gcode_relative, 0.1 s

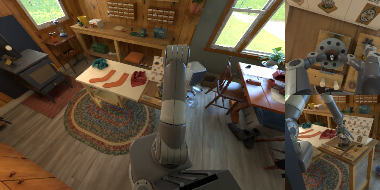R 639 -284 81, 28 -15 -95, -43 -90 2, 31, tips 0 -29 157, 30 100 174, 0 25 160, -30 100 173. Base. Camera 12 137 895, 59 -16 -79, -26 -97 0

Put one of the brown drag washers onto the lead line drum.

G91 G1 X0.0 Y0.0 Z0.0 A0.0 B0.0 C0.0 S36.1
